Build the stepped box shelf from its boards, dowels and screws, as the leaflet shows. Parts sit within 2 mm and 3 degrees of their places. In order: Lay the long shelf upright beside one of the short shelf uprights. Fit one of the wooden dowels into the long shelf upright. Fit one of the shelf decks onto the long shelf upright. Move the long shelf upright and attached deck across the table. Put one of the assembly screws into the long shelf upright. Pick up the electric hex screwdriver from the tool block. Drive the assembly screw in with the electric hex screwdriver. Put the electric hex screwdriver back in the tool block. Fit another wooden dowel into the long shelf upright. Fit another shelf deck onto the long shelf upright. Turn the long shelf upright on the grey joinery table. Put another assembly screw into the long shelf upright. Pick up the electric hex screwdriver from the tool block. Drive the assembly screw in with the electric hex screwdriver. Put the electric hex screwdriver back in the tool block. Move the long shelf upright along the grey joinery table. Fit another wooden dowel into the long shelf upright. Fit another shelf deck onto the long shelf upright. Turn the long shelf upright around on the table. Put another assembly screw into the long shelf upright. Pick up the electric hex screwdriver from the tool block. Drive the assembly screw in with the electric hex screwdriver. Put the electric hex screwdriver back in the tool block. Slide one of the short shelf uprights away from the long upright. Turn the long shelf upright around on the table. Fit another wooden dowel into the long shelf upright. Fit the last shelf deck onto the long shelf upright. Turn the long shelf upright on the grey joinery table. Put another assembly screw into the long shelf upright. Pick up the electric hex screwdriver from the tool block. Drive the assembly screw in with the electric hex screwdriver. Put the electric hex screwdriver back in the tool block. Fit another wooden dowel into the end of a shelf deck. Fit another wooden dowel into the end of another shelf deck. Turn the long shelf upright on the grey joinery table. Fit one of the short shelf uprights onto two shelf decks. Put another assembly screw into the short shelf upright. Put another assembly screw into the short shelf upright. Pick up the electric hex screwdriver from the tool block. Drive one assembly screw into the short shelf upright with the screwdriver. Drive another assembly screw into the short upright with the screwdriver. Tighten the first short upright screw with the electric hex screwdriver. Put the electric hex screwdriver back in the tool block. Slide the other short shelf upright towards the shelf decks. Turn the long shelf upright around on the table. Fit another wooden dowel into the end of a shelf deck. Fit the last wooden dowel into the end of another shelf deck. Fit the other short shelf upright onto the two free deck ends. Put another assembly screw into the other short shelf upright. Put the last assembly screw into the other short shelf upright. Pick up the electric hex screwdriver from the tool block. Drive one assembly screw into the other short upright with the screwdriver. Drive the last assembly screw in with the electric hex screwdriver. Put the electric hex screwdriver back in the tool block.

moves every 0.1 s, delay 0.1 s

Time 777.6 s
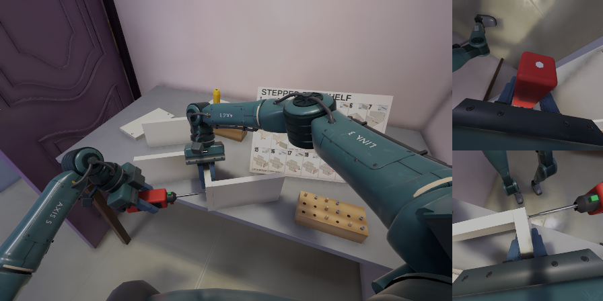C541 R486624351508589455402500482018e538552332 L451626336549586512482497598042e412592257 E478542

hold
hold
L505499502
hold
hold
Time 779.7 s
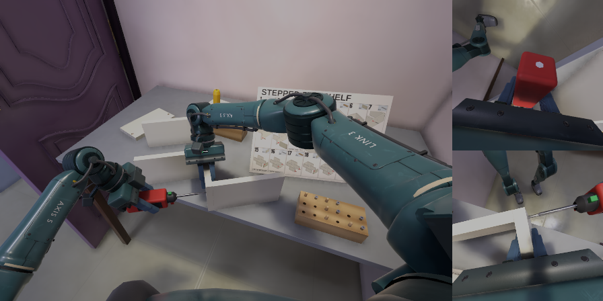C541 R486624351508589455402499482018e538552332 L451626336549586511482498598042e412592257 E478542

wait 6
R495500498500502502500 L505499502
R496500499500501501500 L503499502
R498500499500500501500 L501499501
R500500499 L499499501
R501500499500499501500 L499499501503501500500
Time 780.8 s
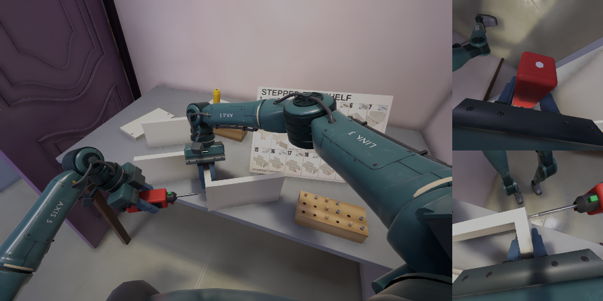C541 R486624351508589455402499482018e539552332 L451626336549586511481498598042e412592257 E478542

L499498500501501500500
L499498500500501500500
L498498499498500499500
L497498499
L495498499
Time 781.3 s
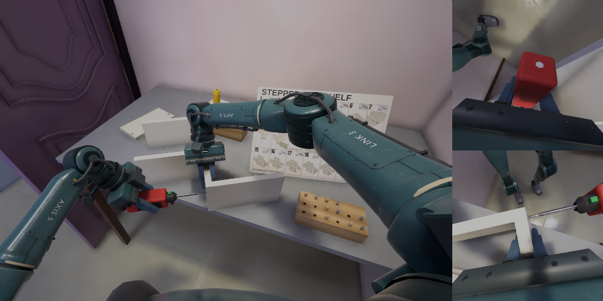C541 R486624351508589455402499482018e539552331 L451626336550586509482500598042e412591258 E478542

L495498499
L494499498
L494500498
L495499499
L497499499
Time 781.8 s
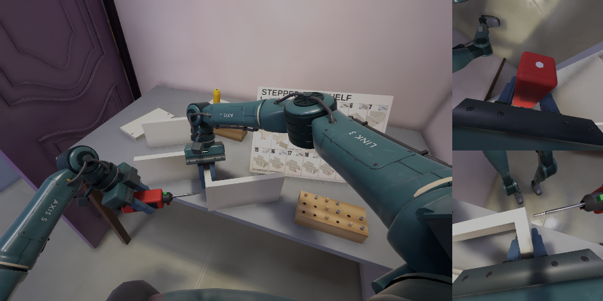C541 R486624351508589455402499482018e539552332 L448626336550586509482500598042e411591257 E478542

hold
hold
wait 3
L501499500
hold
hold
